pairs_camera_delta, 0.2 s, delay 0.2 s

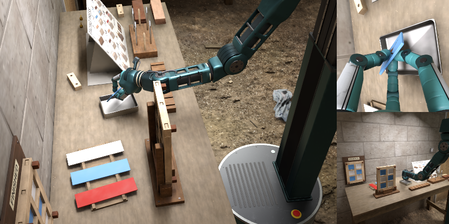R -197 -78 1585, -55 32 77, 67 73 17, 4, tips 0 -13 153, 8 5 152, -7 4 153. Base. Camera 1926, -2 -72 -70

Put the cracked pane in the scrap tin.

position x=+0 y=+19 z=+20 rotation rx=+0.7 ry=-0.3 rz=-0.6 grip=-4 thumb thumb_x=+0 thumb_y=+9 thumb_z=-4 index index_x=-3 index_y=-4 index_z=-3 middle middle_x=+3 middle_y=-5 middle_z=-3
